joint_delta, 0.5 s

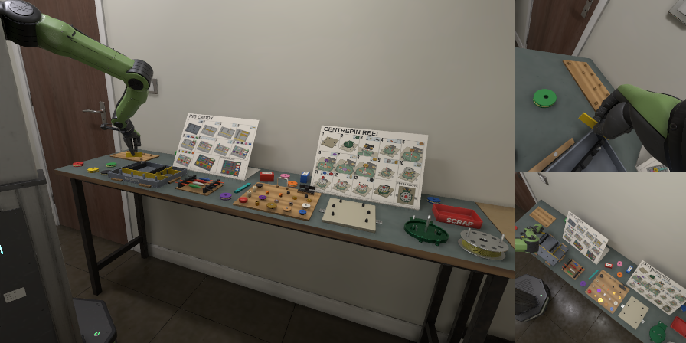R joints -42 62 101 -39 84, 297 -510 80, 2 -9 -100, 83 -56 6, 0, tips 15 40 124, 24 54 125, 7 53 126, -10 43 56. Torso joints 846. Base. Camera -1118 -110 455, 71 -62 -32, -65 -76 3

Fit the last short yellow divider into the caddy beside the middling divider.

R496502501501503500t501511496i499495498m499494497r500500500 B500500436
